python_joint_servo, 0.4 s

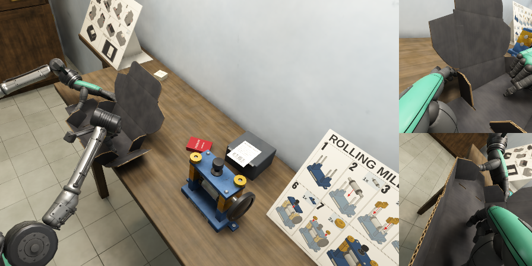R joints 66 21 -41 80 67 -78 -44, 611 -43 836, 15 -3 -99, 20 98 0, 54, tips 13 -1 125, 14 93 125, 6 44 73, -10 41 64, -21 39 58. L joints 56 27 -23 67 88 -68 -2, 642 126 841, -24 -73 -64, -93 37 -6, 96, tips 15 36 106, 21 -130 107, 4 -130 108, -13 -130 105, -31 -125 83. Torso joints 170. Base. Camera 377 -727 1559, 49 53 -69, 78 -62 7
right.servo_j([1.151, 0.362, -0.712, 1.393, 1.163, -1.369, -0.772])
right.gripper.move(0.054)
right.move_thumb(0.013, -0.001, 0.125)
right.move_index(0.014, 0.093, 0.125)
right.move_middle(0.006, 0.044, 0.073)
right.move_ring(-0.010, 0.041, 0.064)
right.move_little(-0.021, 0.039, 0.058)
left.servo_j([0.974, 0.471, -0.399, 1.165, 1.543, -1.195, -0.038])
left.gripper.move(0.096)
left.move_thumb(0.015, 0.036, 0.106)
left.move_index(0.021, -0.130, 0.107)
left.move_middle(0.004, -0.130, 0.108)
left.move_ring(-0.013, -0.130, 0.105)
left.move_little(-0.031, -0.125, 0.083)
torso.move(0.170)
base.move(0.000, 0.000, 0.000)

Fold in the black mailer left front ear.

right.servo_j([1.136, 0.359, -0.718, 1.363, 1.162, -1.355, -0.795])
right.move_thumb(0.015, 0.000, 0.124)
right.move_index(0.015, 0.093, 0.125)
right.move_middle(0.006, 0.044, 0.072)
left.servo_j([0.830, 0.524, -0.385, 1.416, 1.453, -1.055, 0.199])
left.move_middle(0.004, -0.131, 0.108)
left.move_little(-0.031, -0.125, 0.084)
torso.move(0.169)
